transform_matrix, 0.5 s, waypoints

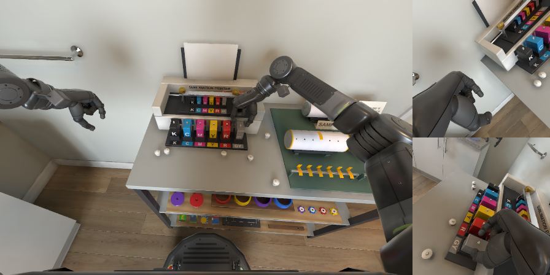R 517 -131 103, -23 2 -97, 11 99 -1, 18, tips 15 23 124, 15 68 125, 7 45 63, -10 42 56, -22 42 51. L 442 343 192, 0 -1 -100, -96 27 0, 21, tips 15 -22 124, 15 -72 126, 7 -44 74, -10 -40 66, -21 -39 59. Base. Head 0 50. Camera 81 2 563, 62 0 -78, 0 -100 0
right matrix: -0.968 0.114 -0.225 0.517 0.113 0.993 0.018 -0.131 0.226 -0.008 -0.974 0.103; gripper: 0.018; thumb: 0.015 0.023 0.124; index: 0.015 0.068 0.125; middle: 0.007 0.045 0.063; ring: -0.010 0.042 0.056; little: -0.022 0.042 0.051
left matrix: -0.265 -0.964 0.002 0.442 -0.964 0.265 -0.009 0.343 0.008 -0.005 -1.000 0.192; gripper: 0.021; thumb: 0.015 -0.022 0.124; index: 0.015 -0.072 0.126; middle: 0.007 -0.044 0.074; ring: -0.010 -0.040 0.066; little: -0.021 -0.039 0.059
base: 0.000 0.000 0.000
head: 0.001 0.873

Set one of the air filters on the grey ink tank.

right matrix: -0.937 0.347 -0.036 0.428 0.347 0.938 0.009 -0.167 0.037 -0.004 -0.999 0.087; thumb: 0.015 0.024 0.124; index: 0.015 0.069 0.125; middle: 0.006 0.043 0.073; ring: -0.010 0.042 0.063; little: -0.021 0.039 0.057
left matrix: -0.265 -0.964 0.004 0.441 -0.964 0.265 -0.008 0.342 0.007 -0.006 -1.000 0.192; thumb: 0.016 -0.022 0.125; index: 0.015 -0.071 0.126; ring: -0.010 -0.041 0.065; little: -0.022 -0.039 0.060
